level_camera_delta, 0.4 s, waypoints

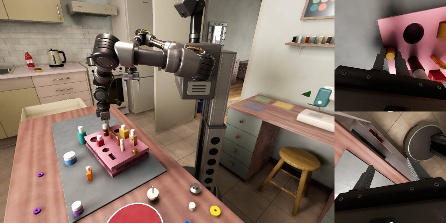R -259 371 1180, 0 100 0, 100 0 5, 80. L -343 489 810, 0 100 1, 37 1 -93, 24. Base. Camera 1413, 1 43 90, 100 -2 0

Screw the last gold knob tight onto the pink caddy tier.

R500500500 L500501501500488500515 B500500500
